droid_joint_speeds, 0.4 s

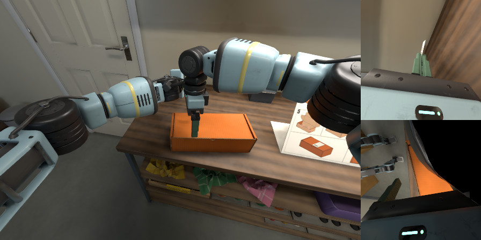R joints 126 8 -102 67 108 -88 -37, 556 -26 960, -11 -2 -99, 99 8 -11, 110. L joints 110 8 -94 58 18 -35 -5, 803 8 994, 92 -26 -31, -34 -6 -94, 0. Torso joints 408. Base. Camera 194 5 1318, 72 2 -69, 4 -100 0

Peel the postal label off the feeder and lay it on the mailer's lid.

[0.00, -0.01, 0.00, 0.00, 0.00, 0.00, 0.01, 0.00, 0.00, 0.02, 0.00, 0.03, -0.01, -0.01, 0.01, 1.00, 0.000, -0.018, 0.020, 0.053]
